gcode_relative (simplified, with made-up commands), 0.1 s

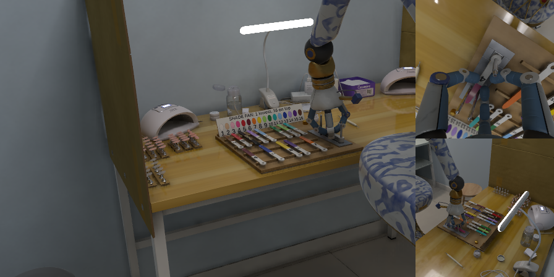R 471 58 27, 4 -17 -98, -9 98 -18, 20, tips 0 -18 133, 16 9 133, -15 9 133. Base. Camera -647 690 477, 92 -22 -33, -26 -96 -8

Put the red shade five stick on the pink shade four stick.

G91 G1 X0.8 Y5.7 Z3.0 A0.2 B0.0 C0.0 S20.6
